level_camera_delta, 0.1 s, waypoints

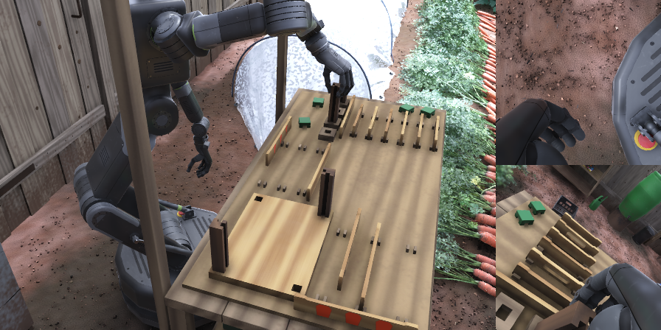R 267 670 1359, 0 100 0, 94 0 -35, 22, tips 15 30 124, 21 66 126, 4 66 125, -12 61 122, -27 63 109. L -249 1261 1749, -61 76 -22, -72 -65 -24, 42, tips 15 -18 125, 21 -75 125, 4 -75 125, -12 -76 122, -27 -78 109. Base. Camera 1672, -1 57 82, 100 1 0

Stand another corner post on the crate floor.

R500500500500500500486t501512497i500492498m500496499r500501500l500501500 L500500500499501500499t500500499i500500500m500500500r500500500l500500500 B500500500
